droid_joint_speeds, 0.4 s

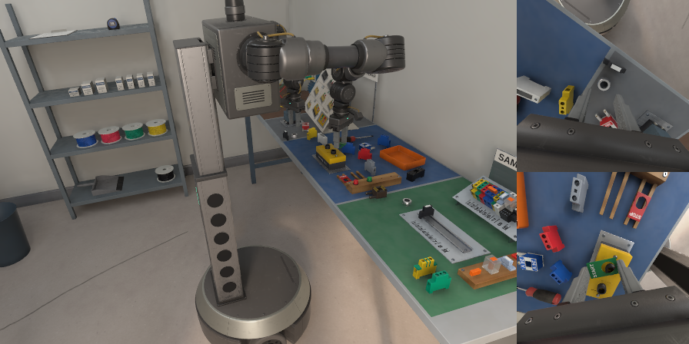R joints 87 4 -112 104 -69 -8 67, 419 -42 106, 0 0 -100, -84 -55 0, 49. L joints 85 49 -121 126 -63 -23 3, 356 319 77, 0 0 -100, -34 94 0, 41. Torso joints 823. Base. Camera -192 -1201 698, 19 86 -48, 96 -26 -8

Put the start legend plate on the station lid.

[-0.07, -0.37, 0.00, -0.33, 0.00, 0.06, 1.20, 0.65, 0.00, -0.01, 0.00, 0.00, 0.00, 0.00, 0.01, 0.63, 0.000, 0.000, 0.000, 0.000]
